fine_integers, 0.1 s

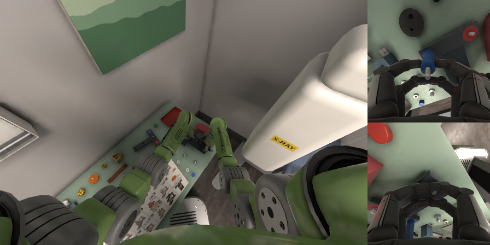R 466 -196 819, -7 21 -97, -100 -6 6, 0, tips 18 -5 129, 18 6 130, -18 6 129, -18 -5 130. L 506 -68 866, 0 1 -100, 24 -97 -1, 19, tips 20 16 130, 18 -19 130, -18 -5 129, -18 5 129. Base. Head -7 56. Camera 105 -10 1682, 56 -7 -83, -12 -99 0
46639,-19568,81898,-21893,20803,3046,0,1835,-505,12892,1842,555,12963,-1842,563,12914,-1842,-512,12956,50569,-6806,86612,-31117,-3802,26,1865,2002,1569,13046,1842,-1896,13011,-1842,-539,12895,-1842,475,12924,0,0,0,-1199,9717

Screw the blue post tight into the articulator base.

46436,-19590,81514,-21887,20793,3066,0,1835,-305,12592,1842,-145,12363,-1842,-137,12414,-1842,188,12356,50609,-6869,86700,-31127,-3854,-3,416,1902,469,12446,1842,-296,12211,-1842,561,11995,-1842,-726,12024,-2,15,1,-1194,9717
